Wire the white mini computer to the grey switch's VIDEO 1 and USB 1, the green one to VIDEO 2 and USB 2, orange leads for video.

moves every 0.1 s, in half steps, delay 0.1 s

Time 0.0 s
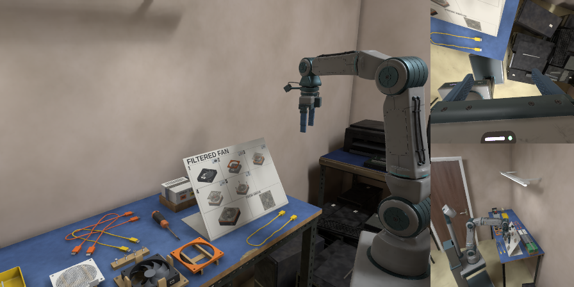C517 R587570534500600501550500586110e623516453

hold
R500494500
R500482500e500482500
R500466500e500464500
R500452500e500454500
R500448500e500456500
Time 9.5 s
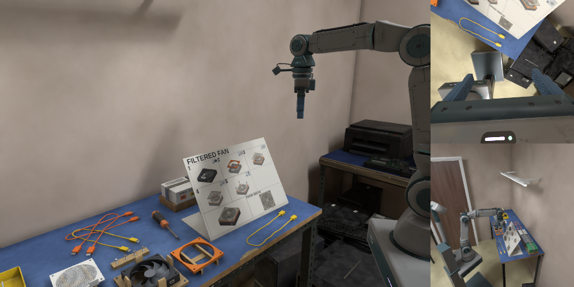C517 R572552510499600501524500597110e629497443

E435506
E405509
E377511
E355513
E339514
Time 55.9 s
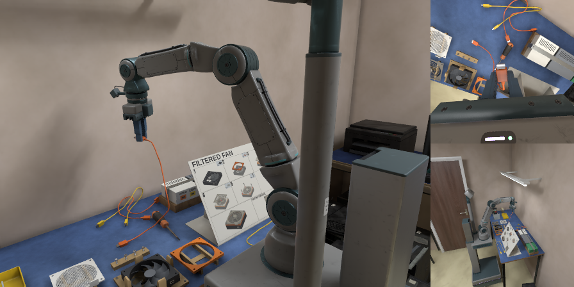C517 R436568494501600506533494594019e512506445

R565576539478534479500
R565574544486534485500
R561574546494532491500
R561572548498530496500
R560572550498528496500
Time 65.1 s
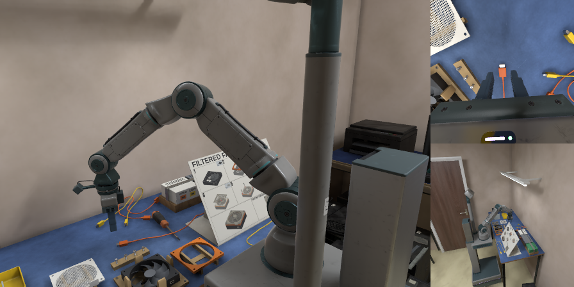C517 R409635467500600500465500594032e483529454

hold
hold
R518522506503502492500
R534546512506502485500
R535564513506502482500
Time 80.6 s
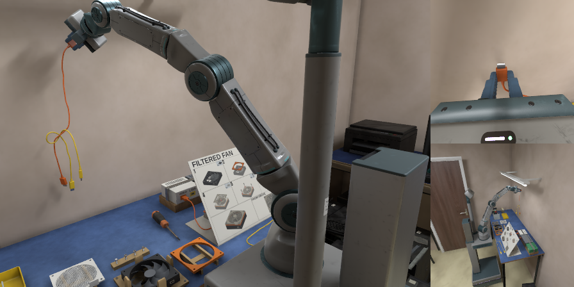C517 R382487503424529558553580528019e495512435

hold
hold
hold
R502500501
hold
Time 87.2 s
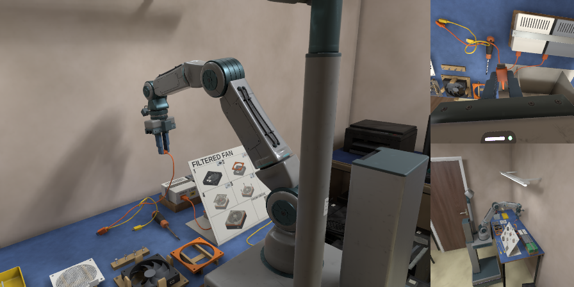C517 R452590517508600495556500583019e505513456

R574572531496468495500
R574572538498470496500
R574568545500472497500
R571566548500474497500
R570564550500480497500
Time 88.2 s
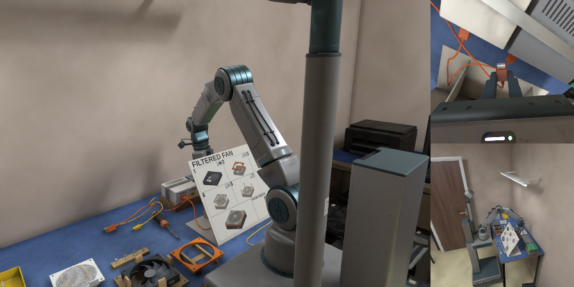C517 R488624539513599495529500596019e512519472

R552562534500580500500
R539556525501578498500
R519542518501550498500e487528522
R504526515e488522514
R497510510
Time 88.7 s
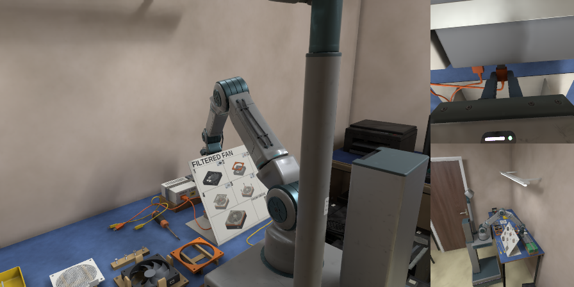C517 R498638546509599489576500565019e511529483

hold
R499498502
hold
hold
R500500500
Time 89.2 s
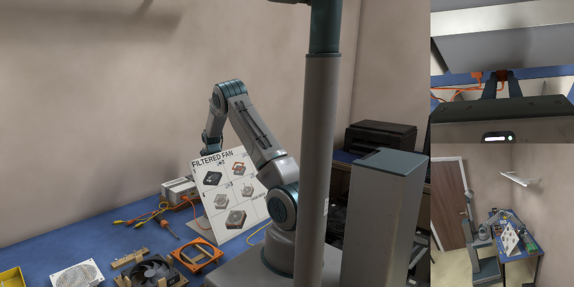C517 R497639547509599489576500565019e510531484

hold
hold
hold
hold
R498500503
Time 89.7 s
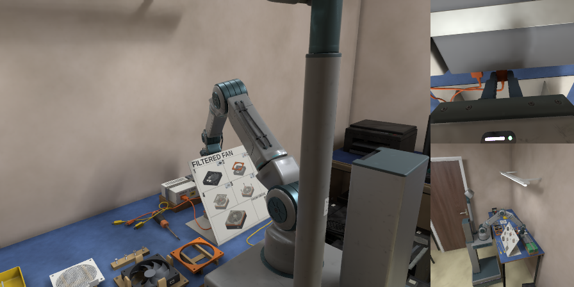C517 R498639547509599489576500565019e510531484

R497500505502500501500
R494500505
R493498507
R491498509
R491500513
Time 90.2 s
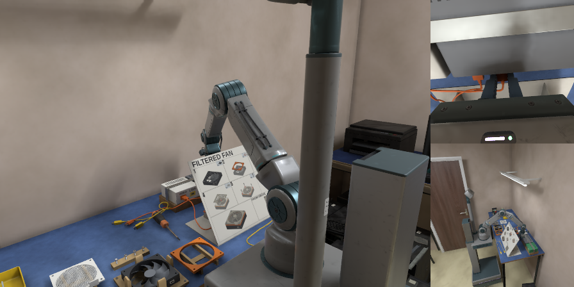C517 R496639549509599490576500565019e509532485

R488500514
R486500517503498502500
hold
R493500510503500502500
hold
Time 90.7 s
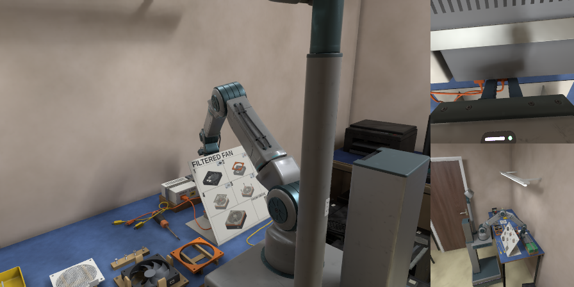C517 R495639550509599489576500565019e509533486

hold
R488500516505500503500
R483500520
R480500525507500505500
R479500527508500506500
R478500528510500507500
hold
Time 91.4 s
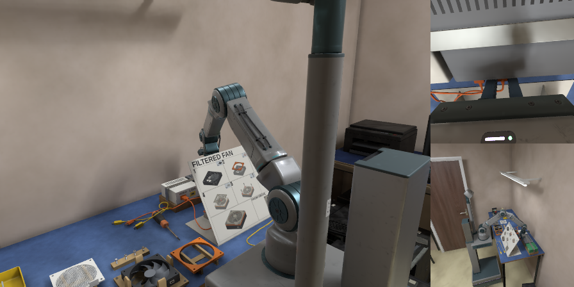C517 R495639550510599488576500565019e509535487

hold
R480500525
R491500513507500505500
R502500501503500502500
R504500498
hold
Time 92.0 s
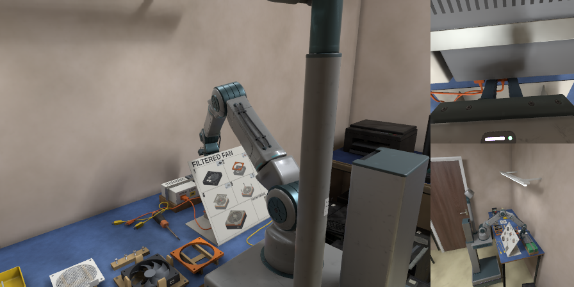C517 R495639550509599489576500565019e509533486

hold
R500500497500500500513
R501500498
hold
hold
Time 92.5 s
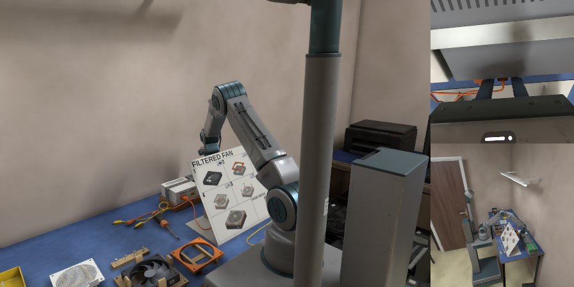C517 R495639550508599490576500565032e509532485

R500494500500500500497
R500470497
R497444493
R475434480500494500500
R449440469500488500500
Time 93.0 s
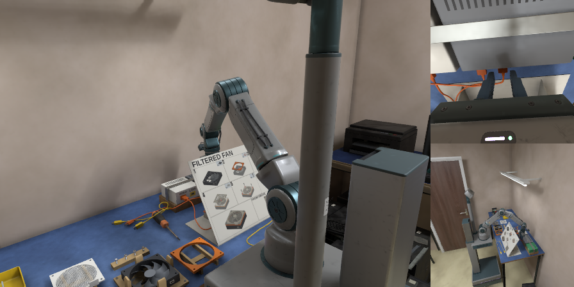C517 R495631549508599490576500565029e510529483

R423464460502480501500
R409486455503474502500
R404500452503468502500
R404500452502466504500
R404500452502462504500
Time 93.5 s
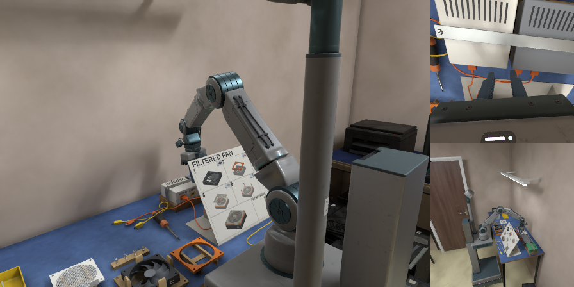C517 R471625536508599494556500583029e504524473

R405500454502462504500
R405500454502460504500
R403500453501460506500
R403500453501460506500
R404502452501460506500
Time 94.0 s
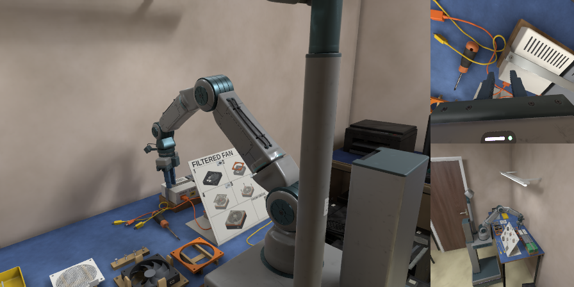C517 R448625525506600498527500596029e497526469

R404500452501460506500
R404500452500462507500
R405500454500466507500
R408500454499470504500
R412500455500474503500e456534483
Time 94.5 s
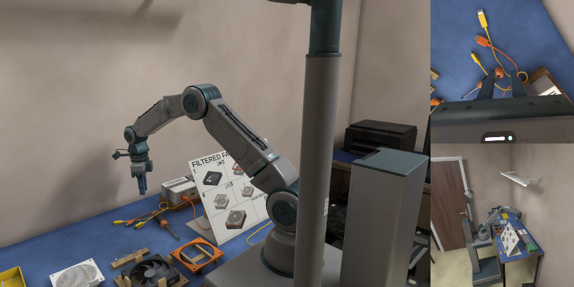C517 R422625513502600500493500600029e488531466

R423500460500480503500e458532483
R442500471500488503500
R464500485499494502500
R483500493
hold
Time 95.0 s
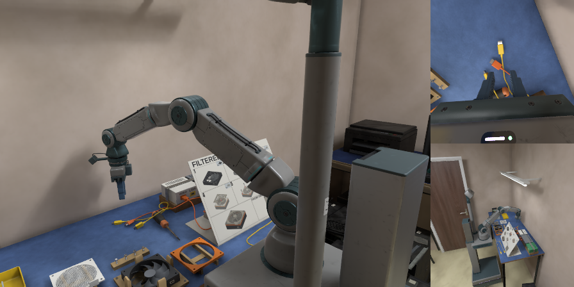C517 R406625505500600500480500598029e479540463

hold
hold
R516516492500494500500
R534532480500486500500
R550546472500476500500
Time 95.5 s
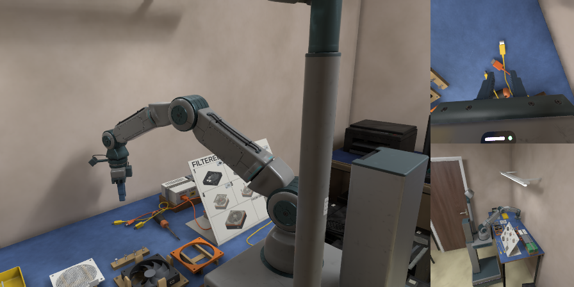C517 R409628503500600500475500597029e480537462

R558554467499468502500
R558562467500466500500
R551562470500470500500
R534560480500480500500
R520556489500490500500
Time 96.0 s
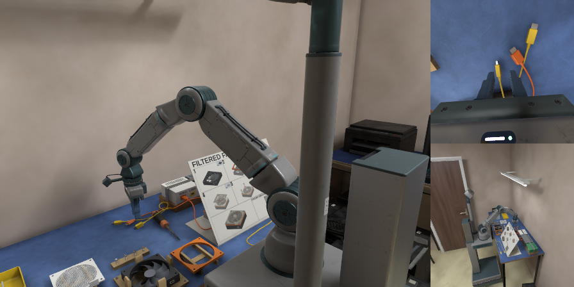C517 R422642496500600500452500588029e485532462

R508546496
R501532498
R500520500
R499510502
R500504500
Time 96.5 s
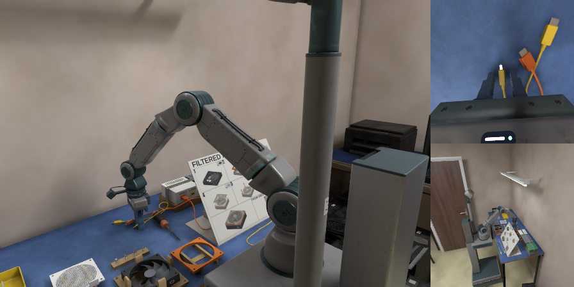C517 R423652495500600500450500587029e483536464

hold
R500500500
R500500500500500500496
hold
R500500500500500500496
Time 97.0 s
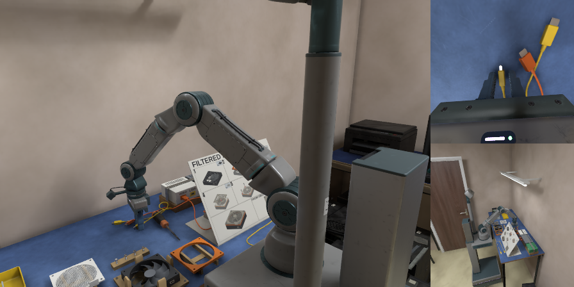C517 R423652495500600500450500587025e482536464

hold
R500500500500500500496
hold
R500500500500500500496
hold
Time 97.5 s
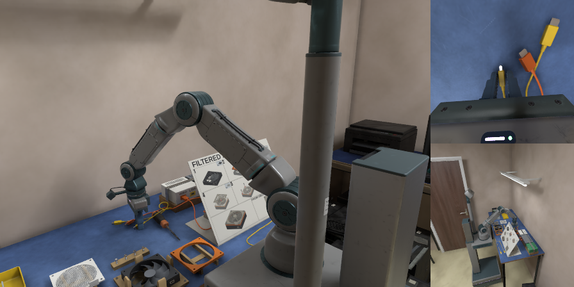C517 R423652495500600500450500587013e482536464

R500500500500500500497
hold
R500498500500500500497
hold
hold
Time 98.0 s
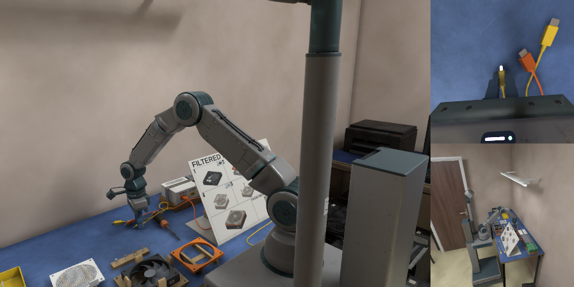C517 R423652495500600500450500587009e482536464

hold
R500470500
R494438498
R475418490500502503500
R454420482502504504500
R434430475504506505500
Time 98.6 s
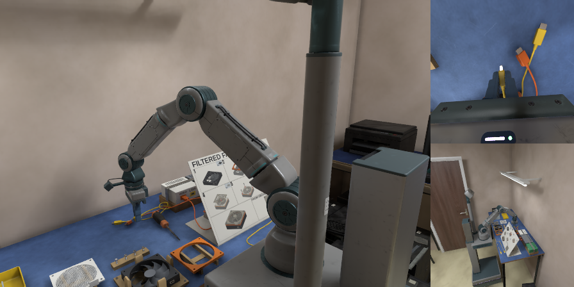C517 R421641494499600500450499587009e485531462

R425438471504506508500
R419444469504506512500
R416444470506508516500
R418442471506508516500
R420436470504508515500
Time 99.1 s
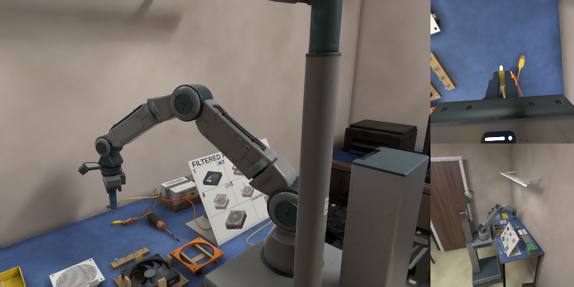C517 R399623486489599505457491590009e481531453

R425430474503508517500
R432424479503508520500
R443414484503508520500
R452408488503508520500
R462402495503508520500
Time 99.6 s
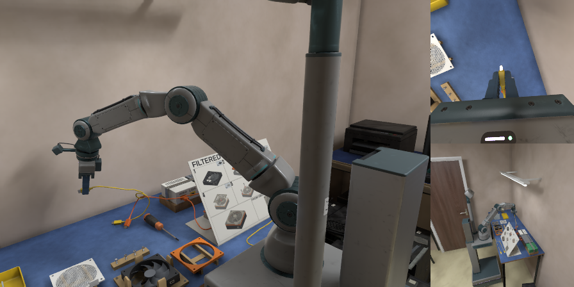C517 R381603480474596509466482592009e479529448

R471400499505508521500
R479398505505508523500
R485396507504506525500
R489394509506506526500
R489394509506508529500
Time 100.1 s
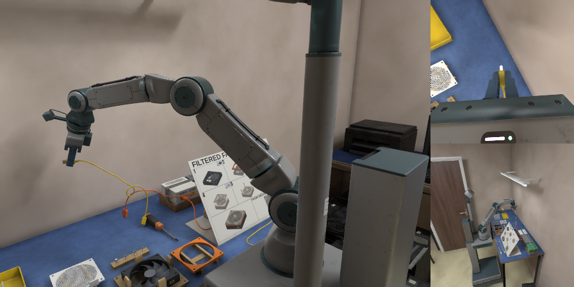C517 R375576480456588515477472593009e486522444

R487394508506508529500
R489394509506506526500
R487396511506506526500
R489394509505506531500
R490392507505504531500
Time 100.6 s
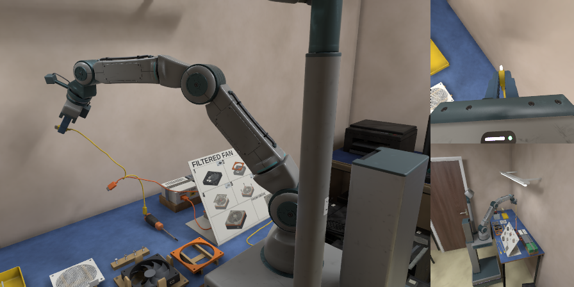C517 R372551483438575522489464593009e492516442

R491392509506504529500
R490396510505504523500
R491404509506502519500
R494422505504500515500
R497444505504500512500
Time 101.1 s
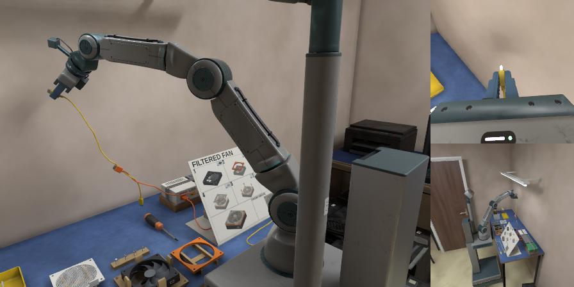C517 R370523485423558528502458591009e495514441

R498470503
hold
hold
hold
hold
